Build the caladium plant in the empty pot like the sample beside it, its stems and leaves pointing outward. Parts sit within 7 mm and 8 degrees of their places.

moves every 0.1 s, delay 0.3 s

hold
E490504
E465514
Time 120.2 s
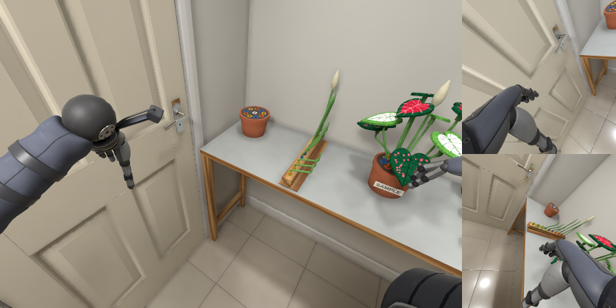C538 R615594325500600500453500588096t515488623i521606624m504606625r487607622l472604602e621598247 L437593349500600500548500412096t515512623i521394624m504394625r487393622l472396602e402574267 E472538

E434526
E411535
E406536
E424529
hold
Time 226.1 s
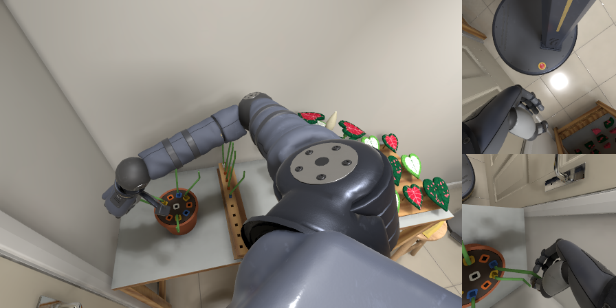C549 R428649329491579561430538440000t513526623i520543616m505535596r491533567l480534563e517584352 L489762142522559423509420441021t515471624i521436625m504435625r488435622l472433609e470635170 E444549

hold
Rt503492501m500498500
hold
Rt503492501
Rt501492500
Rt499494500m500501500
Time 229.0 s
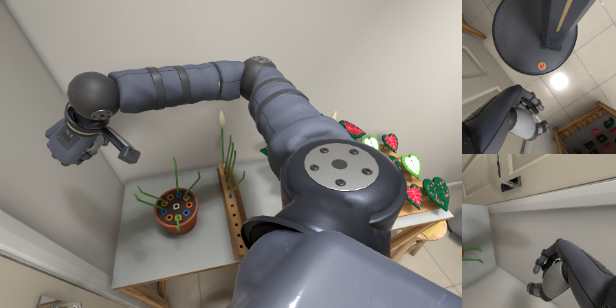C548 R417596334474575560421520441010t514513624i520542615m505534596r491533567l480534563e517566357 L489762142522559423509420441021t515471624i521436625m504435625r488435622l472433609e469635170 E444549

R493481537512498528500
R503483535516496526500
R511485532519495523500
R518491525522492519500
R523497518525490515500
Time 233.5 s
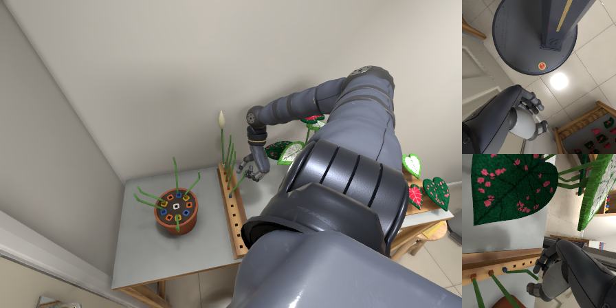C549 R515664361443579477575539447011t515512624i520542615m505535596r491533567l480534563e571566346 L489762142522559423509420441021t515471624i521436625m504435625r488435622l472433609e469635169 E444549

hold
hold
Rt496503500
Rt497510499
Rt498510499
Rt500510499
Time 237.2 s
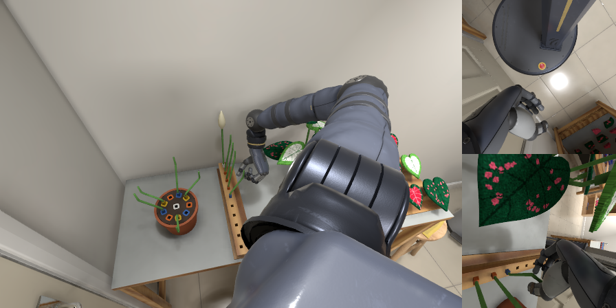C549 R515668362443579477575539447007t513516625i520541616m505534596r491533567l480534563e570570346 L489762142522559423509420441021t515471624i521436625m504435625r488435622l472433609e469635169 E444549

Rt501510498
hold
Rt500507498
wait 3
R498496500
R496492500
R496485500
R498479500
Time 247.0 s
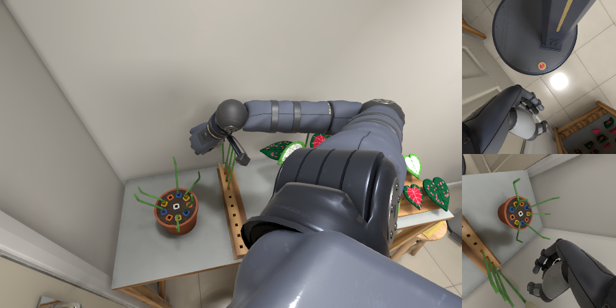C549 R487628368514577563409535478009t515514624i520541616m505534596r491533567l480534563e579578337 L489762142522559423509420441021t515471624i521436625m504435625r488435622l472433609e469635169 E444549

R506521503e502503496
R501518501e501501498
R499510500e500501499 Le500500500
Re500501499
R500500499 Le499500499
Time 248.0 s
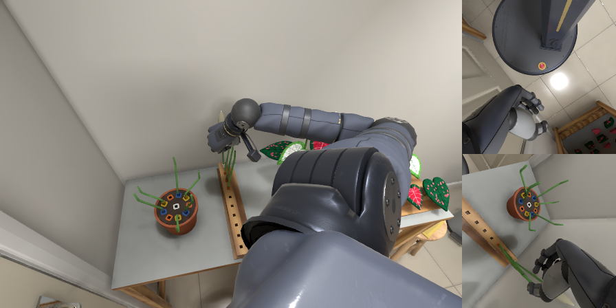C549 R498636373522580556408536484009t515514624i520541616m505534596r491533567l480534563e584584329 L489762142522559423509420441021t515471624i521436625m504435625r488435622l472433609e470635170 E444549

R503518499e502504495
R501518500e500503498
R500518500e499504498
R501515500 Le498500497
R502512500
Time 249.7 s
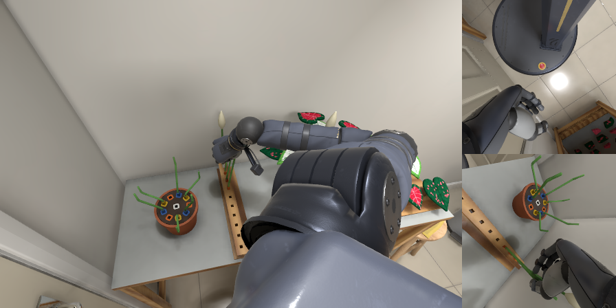C549 R501649373520580556408535484002t512521624i520541616m505534596r491533567l480534563e585589325 L489762142522559423509420441021t515471624i521436625m504435625r488435622l472433609e470635170 E444549

hold
R499495500t502507499
R498488499i499497498
R498481499
R499476499e502491504
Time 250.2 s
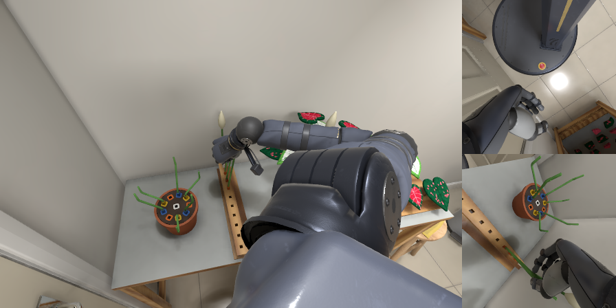C548 R501649373520580556408535484000t512525623i521543618m505534596r491533567l480534563e585589325 L489762142522559423509420441021t515471624i521436625m504435625r488435622l472433609e470635170 E444549

R500471500e503489504
R500470500e503492502
R502485498504500500500e504499496 Le500500500
R502503494507500499500t500507499
R487511483507501499500
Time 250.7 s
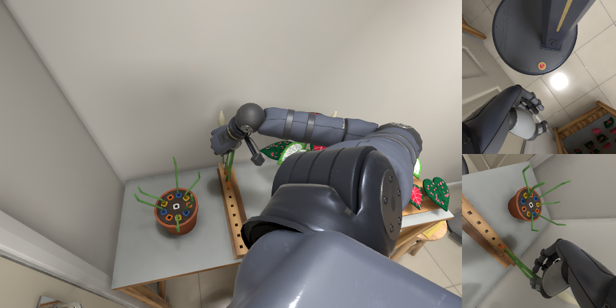C549 R500637373520580556408535484000t513525624i521543617m505535596r491533567l480534563e586585326 L489762142522559423509420441021t515471624i521436625m504435625r488435622l472433609e470635170 E444549

R468508473506502499500e477526507
R458493471503502500500t500507499e466529514 Le500500500
R457477472499501501500e461520521
R462467475497501500500e458512525
R466461476496501500500e452512523 Le500500500
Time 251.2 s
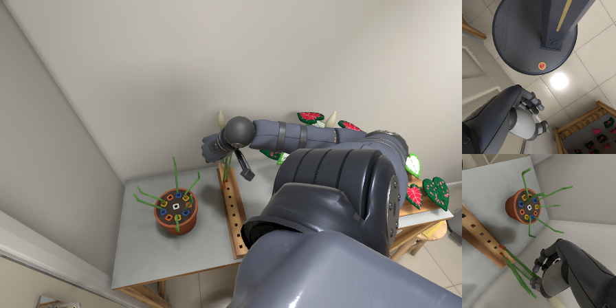C548 R492637364522574564408537489000t513525624i521543617m505535596r491533567l480534563e582591327 L489762142522559423509420441021t515471624i521436625m504435625r488435622l472433609e470635170 E444549

R469457478496501501500e448513520
R471456479496502501500e444509519
R473458481496502501500e446501519
R477465484496501501500e452498514
R487486490
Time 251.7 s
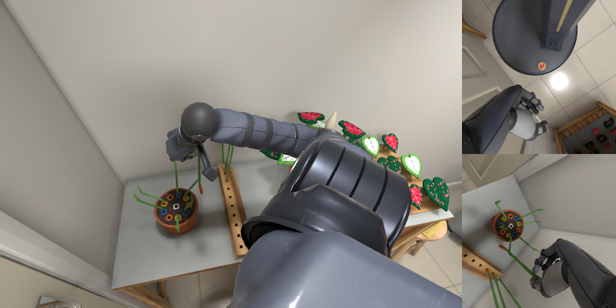C549 R473618351523577559407536489000t513525624i521543617m505535596r491533567l480534563e558600338 L489762142522559423509420441021t515471624i521436625m504435625r488435622l472433609e470635170 E444549

R495507495
R500517499
R501518500
R500516500
R499512500
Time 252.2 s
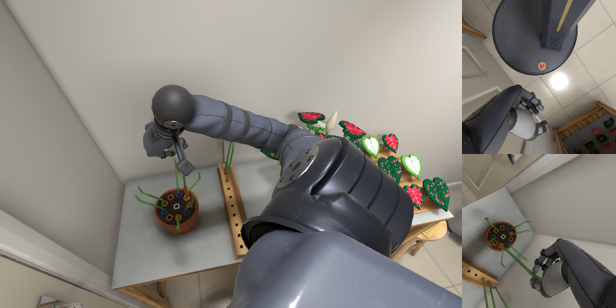C548 R465609345523580555407535489000t513525624i521543617m505535596r491533567l480534563e540601343 L490762142522559423509420441021t515471624i521436625m504435625r488435622l472433609e470635170 E444549

R499507500
hold
hold
hold
R500502500500499500500
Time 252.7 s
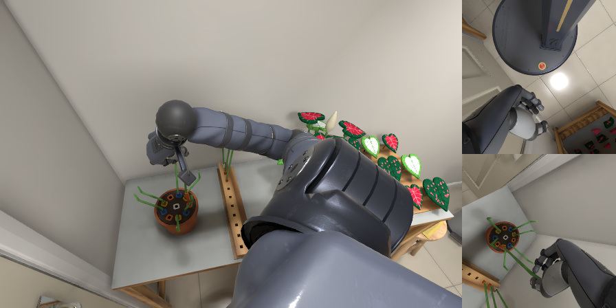C549 R465616345523580555407534489000t513525624i521543617m505535596r491533567l480534563e544603341 L490762142522559423509420441021t515471624i521436625m504435625r488435622l472433609e470635170 E444549

R500505499500498500500
R501507498501497501500
R501507497501497501500
R501506498501497501500
R501506498501497501500
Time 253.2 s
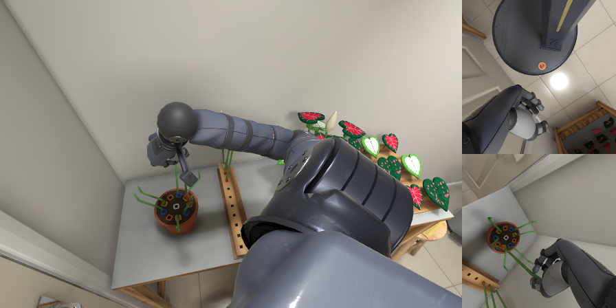C549 R465618344522580556407534487000t513525624i521543617m505535596r491533567l480534563e544603340 L490762142522559423509420441021t515471624i521436625m504435625r488435622l472433609e470635170 E444549

hold
hold
hold
R499501501
R498502501499500499500
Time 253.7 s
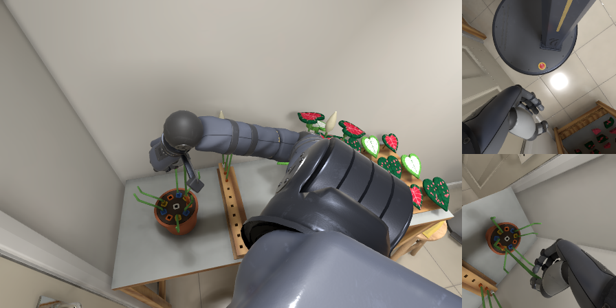C549 R465620344518579558407533484000t513525624i521543617m505535596r491533567l480534563e548603339 L489762142522559423509420441021t515471624i521436625m504435625r488435622l472433609e470635170 E444549

R498504501
R499504501499499500500
R500505500
R501505500
R500506500
R500506501
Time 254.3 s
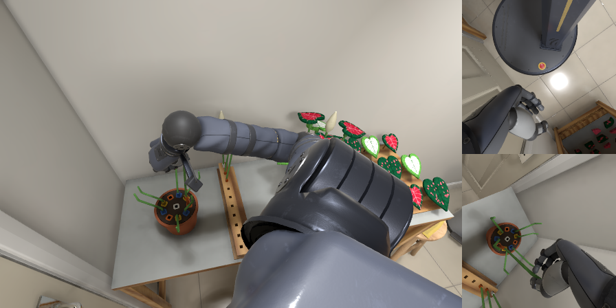C549 R465622344518580557407534483000t513525624i521543617m505535596r491533567l480534563e548603339 L489762142522559423509420441021t515471624i521436625m504435625r488435622l472433609e470635170 E444549

hold
hold
R500501500
Rt502507499
Rt503507499
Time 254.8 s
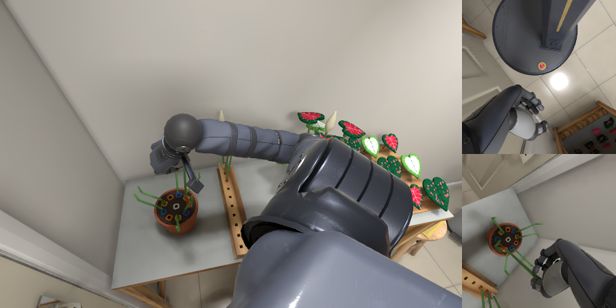C548 R465624344518580557407533483000t512524624i521542617m505535596r491533567l480534563e549604338 L489762142522559423509420441021t515471624i521436625m504435625r488435622l472433609e470635170 E444549

R500498500
R500495500
R500493500t501506499
R500492500t499504499
R500492500
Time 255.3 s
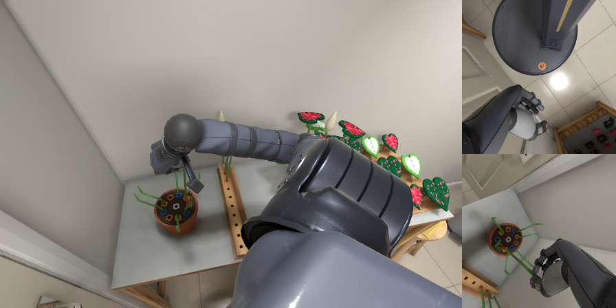C549 R465623344518580557407533483000t514525624i521542617m505534596r491533567l480534563e549604338 L489762142522559423509420441021t515471624i521436625m504435625r488435622l472433609e470635170 E444549

R500493500
Rt500503499
hold
R500500500
hold
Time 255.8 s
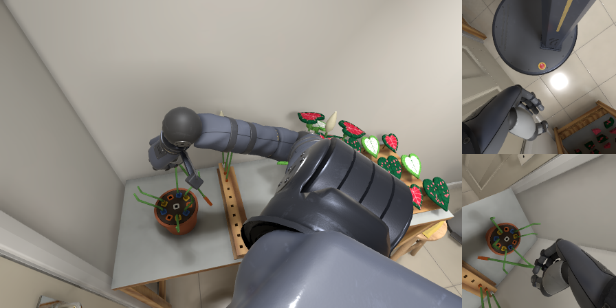C549 R465620344518580557407533483000t513529623i520540616m505534596r491533567l480534563e548603339 L489762142522559423509420441021t515471624i521436625m504435625r488435622l472433609e470635170 E444549

hold
hold
hold
hold
Rt503492501i500501500
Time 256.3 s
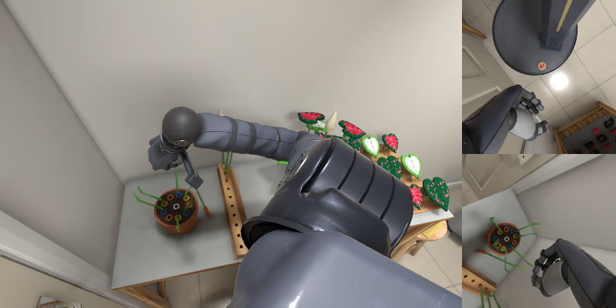C549 R465620344518580557407533483000t513530623i520540616m505534596r491533567l480534563e547603339 L489762142522559423509420441021t515471624i521436625m504435625r488435622l472433609e470635170 E444549

hold
Rt502492501
Rt500492501
hold
Rt500495500
Rt500496500
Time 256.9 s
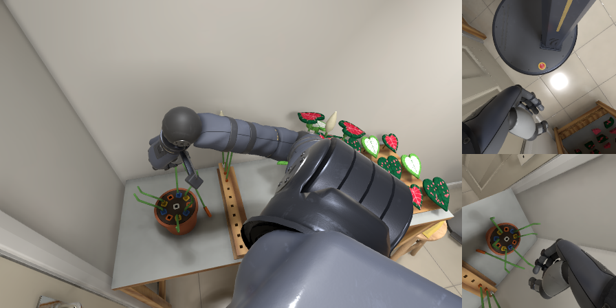C549 R465620344518580557407533483001t516522624i520541616m505534596r491533567l480534563e547603339 L489762142522559423509420441021t515471624i521436625m504435625r488435622l472433609e470635170 E444549

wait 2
Rt500499500
Rt500499500
hold
R500498500t500499500
R500491500
R499488501500498500500
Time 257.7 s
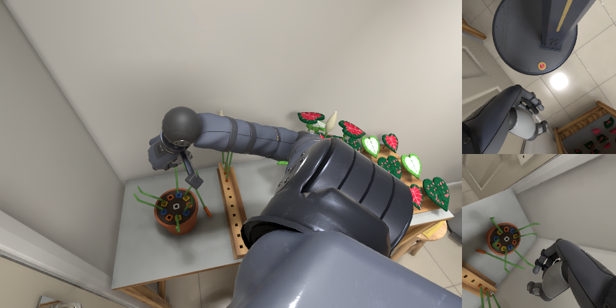C549 R465620344518580557407533483008t515514624i520541616m505534596r491533567l480534563e547603339 L489762142522559423509420441021t515471624i521436625m504435625r488435622l472433609e470635170 E444549

R497503505498491501500
R495524508496483502500
R495539508495478503500
R495545507494475503500
R496542505493473502500
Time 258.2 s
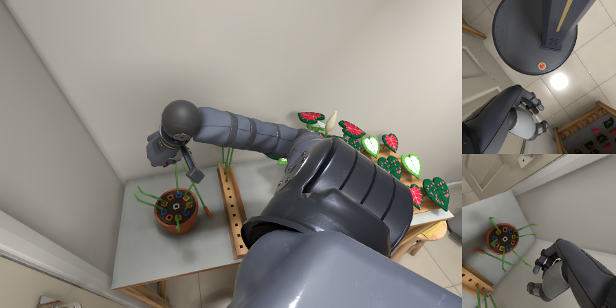C549 R464617344516580558408533480009t515514624i520541616m505534596r491533567l480534563e548602340 L489762142522559423509420441021t515471624i521436625m504435625r488435622l472433609e470635170 E444549

R497533504492473501500
R499521504491474499500
R500511507491475497500
R500500511491475495500
R500492515490475493500
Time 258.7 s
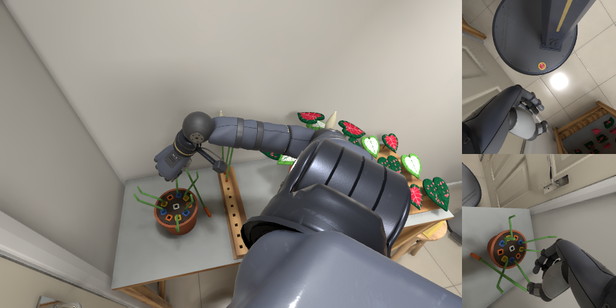C549 R460639348487587547428525435009t515514624i520541616m505534596r491533567l480534563e559599338 L489762142522559423509420441021t515471624i521436625m504435625r488435622l472433609e469635170 E444549

R499486521490476491500
R498484525491476490500
R497489523493479491500
R498498519496483492500
R500507509498490495500
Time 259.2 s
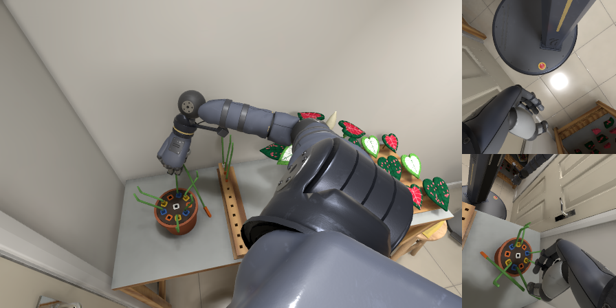C549 R460639354480595523468516406009t515514624i520541616m505534596r491533567l480534563e547596344 L489762142522559423509420441021t515471624i521436625m504435625r488435622l472433609e469635170 E444549

R502512500
R502509497
hold
hold
R500501500500500500500
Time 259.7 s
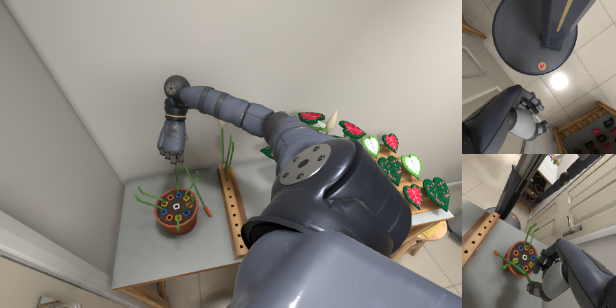C549 R460638361487599510495510401009t515514624i520541616m505534596r491533567l480534563e534595347 L490762142522559423509420441021t515471624i521436625m504435625r488435622l472433609e470635169 E444549

hold
hold
R502506499500498500500
R502512499499497501500
R502515498499497501500
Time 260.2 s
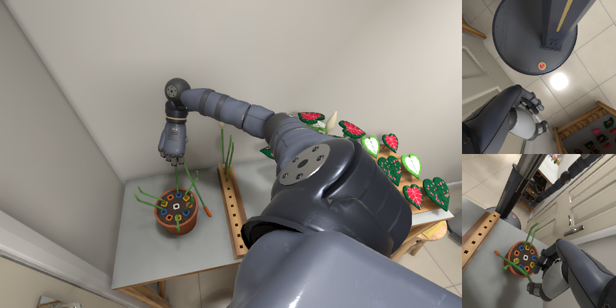C549 R460640361487599511495510401009t515514624i520541616m505534596r491533567l480534563e534595347 L490762142522559423509420441021t515471624i521436625m504435625r488435622l472433609e470635170 E444549

R502515497499498501500
R502515496
R502515496
R502514496
R502513496
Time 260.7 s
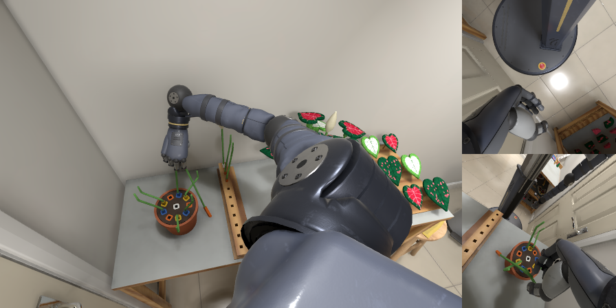C549 R461645360485599509498509400009t515514624i520541616m505534596r491533567l480534563e534597346 L489762142522559423509420441021t515471624i521436625m504435625r488435622l472433609e470635170 E444549

R502511498
R501509500
hold
hold
hold
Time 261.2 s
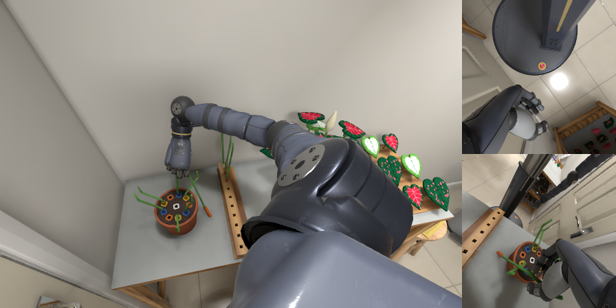C549 R462653358485599508499508400009t515514624i520541616m505534596r491533567l480534563e535599345 L489762142522559423509420441021t515471624i521436625m504435625r488435622l472433609e470635170 E444549

Rt497502501
Rt497509499
Rt498510499
Rt500510499
Rt501508499
Rt501508499
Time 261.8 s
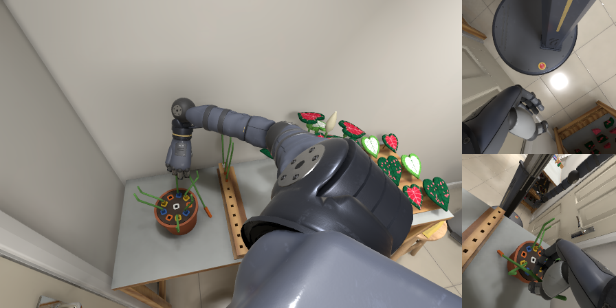C549 R462654358485599509499508400004t513518624i520541616m505534596r491533567l480534563e535599344 L489762142522559423509420441021t515471624i521436625m504435625r488435622l472433609e470635170 E444549

Rt501509498
Ri500499500m500500499
Ri500498500
Rm501499499
Ri499497499m501498499
